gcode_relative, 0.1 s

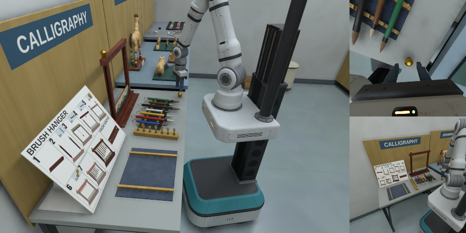R 272 -260 73, 0 0 -100, 25 -97 0, 48. Base. Camera 507 957 687, -14 -82 -56, -99 16 2

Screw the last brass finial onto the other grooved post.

G91 G1 X-0.4 Y-0.3 Z-0.3 A0.2 B0.1 C0.4 S47.6
